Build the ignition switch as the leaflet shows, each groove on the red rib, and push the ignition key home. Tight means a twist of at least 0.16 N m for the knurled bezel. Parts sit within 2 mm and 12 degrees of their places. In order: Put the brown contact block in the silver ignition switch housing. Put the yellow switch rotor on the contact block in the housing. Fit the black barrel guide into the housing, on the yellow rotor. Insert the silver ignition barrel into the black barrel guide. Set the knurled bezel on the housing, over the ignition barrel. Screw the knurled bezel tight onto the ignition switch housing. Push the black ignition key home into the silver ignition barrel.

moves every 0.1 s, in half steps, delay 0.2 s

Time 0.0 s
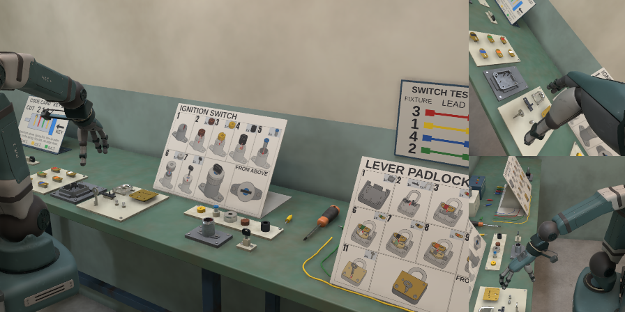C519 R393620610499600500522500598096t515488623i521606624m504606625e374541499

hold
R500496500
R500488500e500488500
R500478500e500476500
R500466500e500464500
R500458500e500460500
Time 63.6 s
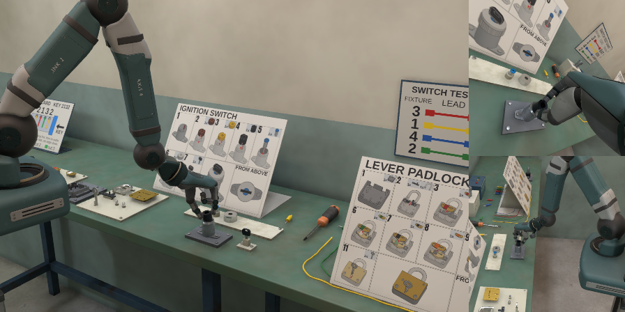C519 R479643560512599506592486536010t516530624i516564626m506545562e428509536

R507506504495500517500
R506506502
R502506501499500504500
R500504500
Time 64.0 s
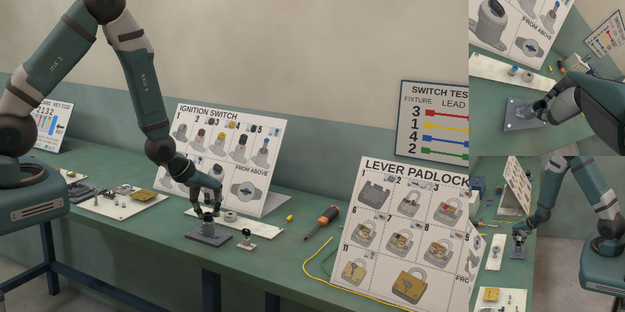C519 R480644560501600501593499536010t516530624i516564626m506545562e428509536

hold
hold
Rt501508498i501491498
Rt500503499i500497499
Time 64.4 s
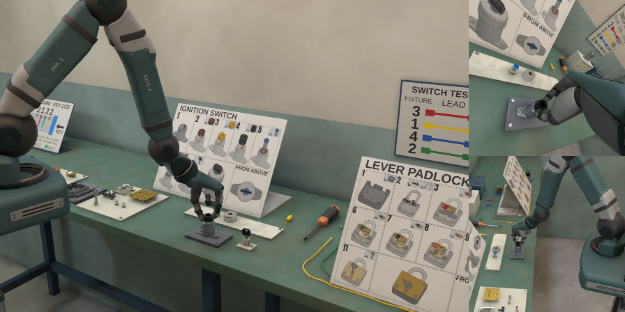C519 R480645560500600501593500536010t516530624i516564626m506545562e428509536

Rt500499500i500501500
Rt500497500i500503500
Rt500495500i500505500
Rt500495500i500505500m500499505
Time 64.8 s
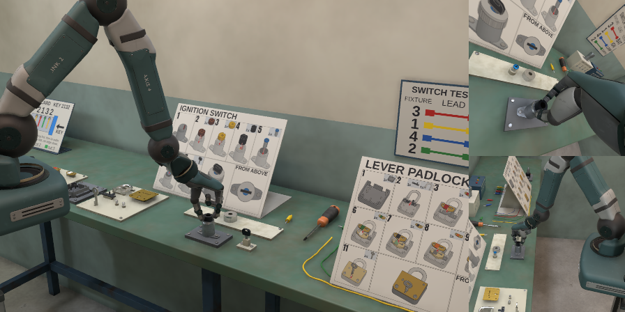C519 R480645560500600501593499536012t516528624i515566626m506545562e428509536

Rt500497500i500503500m500498507
Rm500499508
R502498501i500499500m500500506
R502488509496494499500m500500502
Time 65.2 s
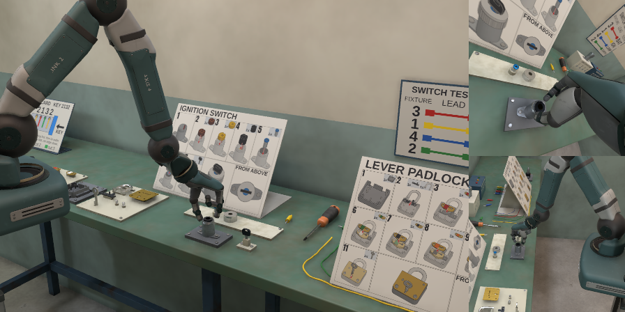C519 R480645560500600501593499536018t516524624i515570626m506544566e428509536

R503476520492484498500m500500502
R503470545484466491500m500500502
R506472571477448485500
R507482590471434479500m500500502
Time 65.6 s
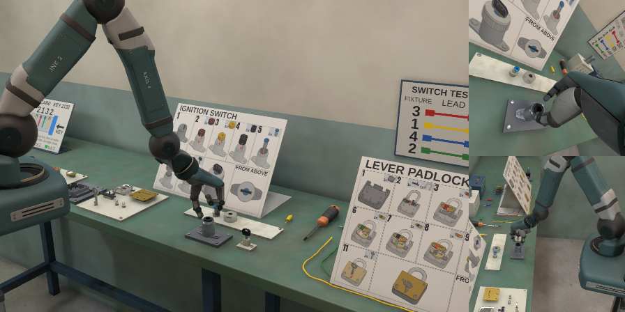C519 R480643562501600498591500541018t515524624i515570626m506543571e426508536

R504494597470430474500
R502512592474432469500
R502526584478440468500
R500534563485456473500
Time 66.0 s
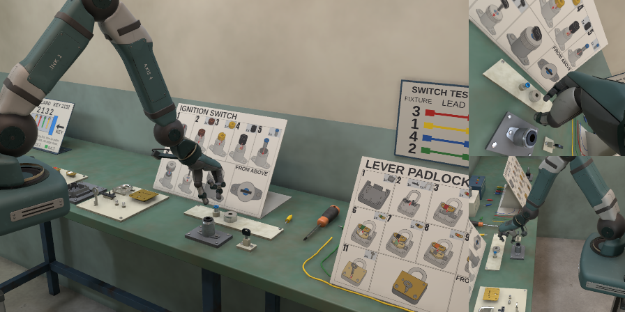C519 R482639577519597484566500575018t515524624i515570626m507543574e423508542

R499536539491472481500
R496532520497486491500
R497526510499494496500
R499514504
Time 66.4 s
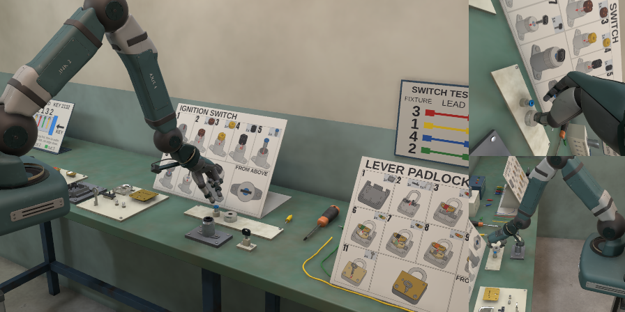C519 R484646591543588482537500593018t515524624i515570626m507543574e427516553

R499504502
hold
hold
R500508500t500502500i500497499
R501516498t500506499i500493498m500500499
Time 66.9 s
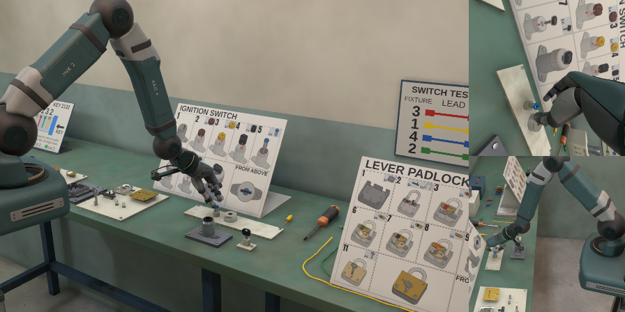C519 R483648591545588483536500593018t515524624i515570626m507543574e428517554

R501520498t500501500i500498500m499500500
R501516498t500504499i500496499m500500499
R499510498t500501501i500500501m500500501
Rt500502500i500498500m500501500
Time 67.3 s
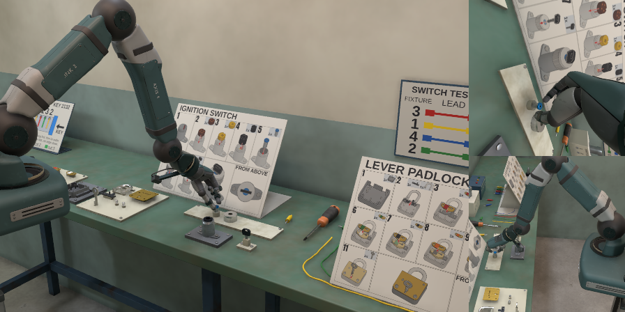C519 R484651591545588483536500593012t516527624i515565625m506543574e429519554

Rt500498501i500502501m500500501
Rt499500500i500501500
Rt500505500i500496500
Rt500506500
Rt500505500
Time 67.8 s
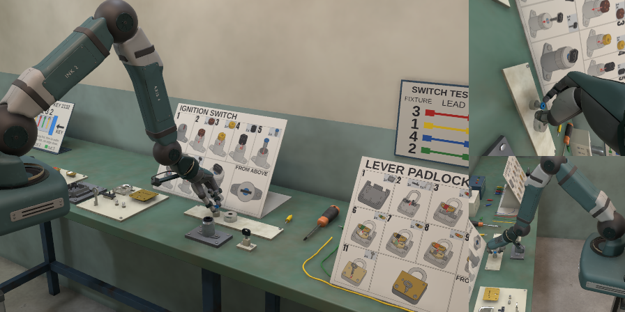C519 R483652591545588483536500593012t515528625i516566625m506543574e430520555

Rt499505500i500495500
Rt499505500i500495500
Rt500503499i500497499m500500499
R502500501501504504500i501497498m500500497
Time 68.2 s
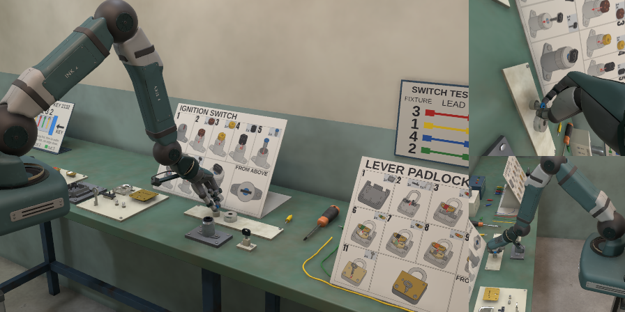C519 R483652591545588483536500593004t515533625i515561626m506543574e430520555

R506498500509522519500t501503498
R508496500519542535500m500500497
R509496498524552538500m500500497
R509498498527554535500
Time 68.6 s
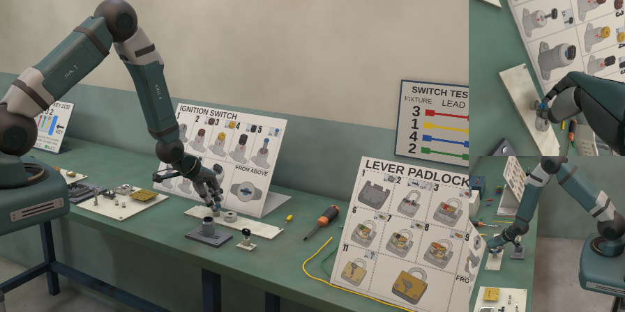C519 R484652591535592483545500589004t515533624i516561625m506543572e430520554

R507498496528556531500
R507498496529556528500
R506498493530554524500
R504500493530550519500
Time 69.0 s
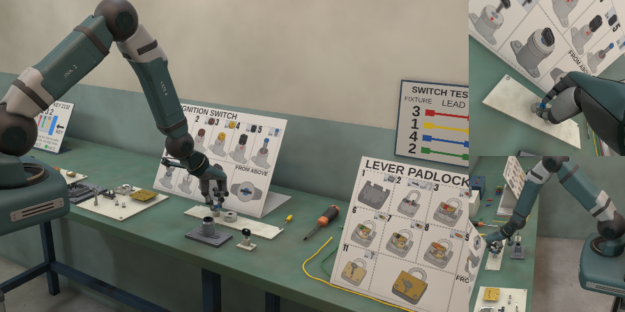C519 R484652591503600496579500562003t515534624i516561625m507543569e431519552

R501502496520532510500
R501500498509514505500
hold
hold
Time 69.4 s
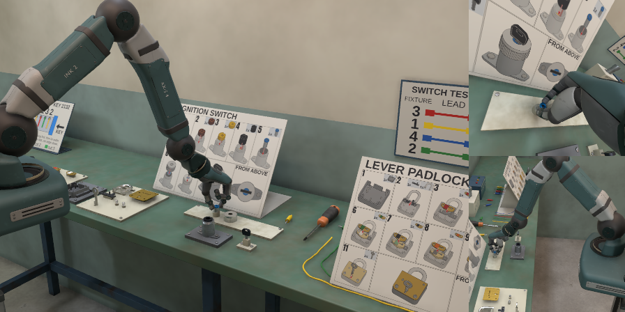C519 R484652591495599511591500541003t515534624i516561625m507543569e432519551

R502500501t501502500i500498500m500500499
Rt500501500i500499500
Rt500499500i500501500m500500501
Rt500497500i500503500m500500501
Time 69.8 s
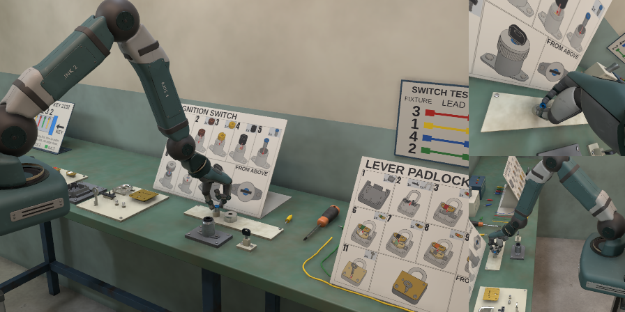C519 R484652591495599511591501540004t516534624i516561625m507543569e432519551

hold
hold
Rt500498500m500500502
Rt500498500i500501500
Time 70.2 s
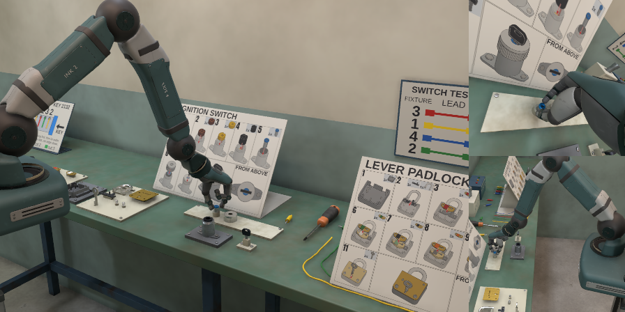C519 R484652591495599511591500540008t515531624i516564625m507544570e432519551

R500500500499496498500t500498500m500500502
R499500502490482493500t500498500i499501500m500500502
R497500503480468490500i499501500m500500502
R499498504484474491500m500500502
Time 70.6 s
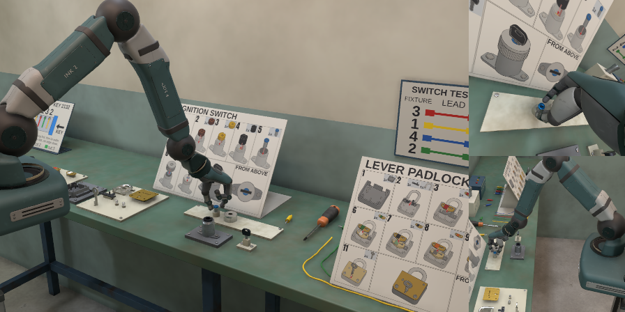C519 R485652591496599509591500542010t515529624i516565625m507543572e432519551

R499498502493488496500
hold
hold
R498500501501502502500
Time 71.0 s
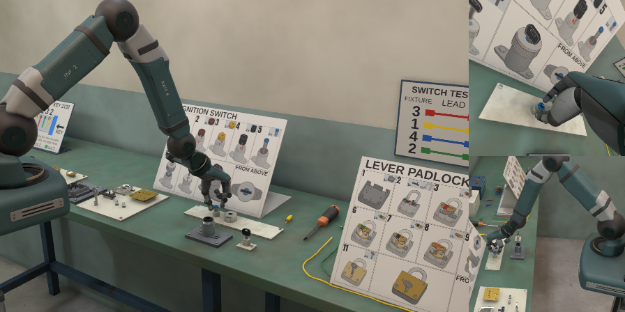C519 R485651591500600500583500555011t515528624i515566625m507543574e431519551

R496500501503506503500
R496500501
hold
hold
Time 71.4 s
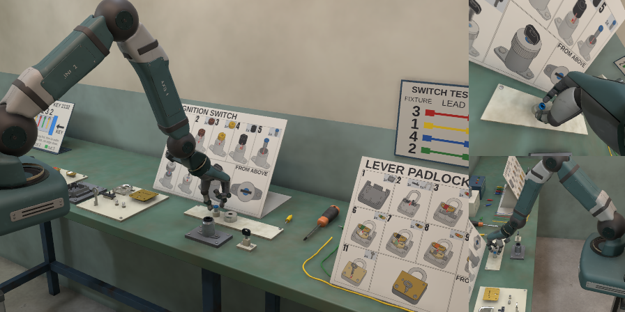C519 R484652591499600501585500553011t515528624i515566625m507543574e431519551

hold
Rt500504500i500495500
hold
Rt500504500i501495500
Rt500504500i501495500
Ri501495500
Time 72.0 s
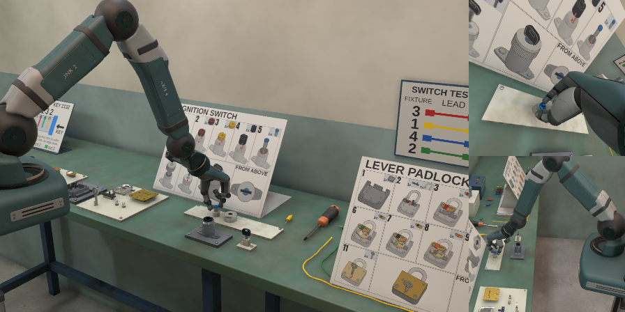C519 R484652591499600502585500553007t515531624i515562625m507543574e431519551

Rt500499500i500499500
Rt500503499i500495498m500500499
Rt501507498i501492497m500500497
R501494498i501493498
